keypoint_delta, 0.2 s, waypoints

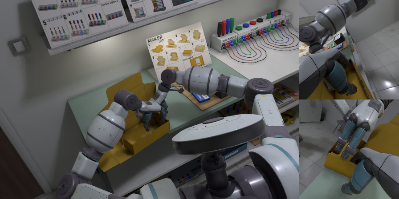R -71 1047 1078, 0 100 0, -85 0 -53, 73, tips 21 12 153, 30 105 155, 6 106 155. L -83 988 978, 2 100 0, -81 2 -59, 73, tips 22 -12 154, 30 -104 155, 6 -105 154. Base. Camera 1879, -7 64 76, 99 11 0

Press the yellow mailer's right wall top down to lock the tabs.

R500501501496499497504499501t500501500i500500500m500499500 L499509500502499499495501494t500500500i500500500m500503500 B500500500
